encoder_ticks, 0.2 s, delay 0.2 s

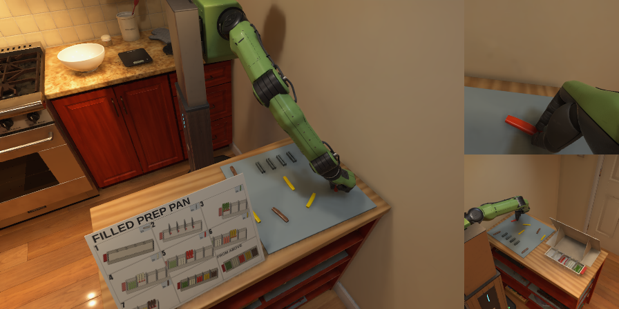R joints -51 81 59 27 105, 285 -660 23, 7 19 -98, 93 -37 -1, 0, tips 15 34 125, 16 55 126, 6 43 71, -10 40 63. Torso joints 740. Base. Camera -298 -1147 830, 23 68 -69, 94 -33 -1
1464,2969,2722,2354,3247,0,15,34,125,16,55,126,6,43,71,-10,40,63,740,0,0,2048

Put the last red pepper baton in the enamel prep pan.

1471,2986,2644,2512,3304,0,16,41,123,17,48,124,6,43,67,-10,41,59,740,0,0,2048
